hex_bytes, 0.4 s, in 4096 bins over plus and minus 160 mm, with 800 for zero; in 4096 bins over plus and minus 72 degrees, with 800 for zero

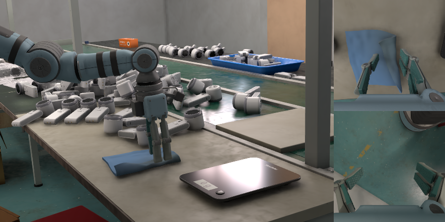R -345 355 507, 0 100 0, 29 0 96, 120. L -45 376 1181, 6 100 3, 38 0 -93, 54. Camera 1163, -1 23 97, 100 6 0

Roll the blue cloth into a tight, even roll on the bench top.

8008008008008008000008128308747FF800815C1D
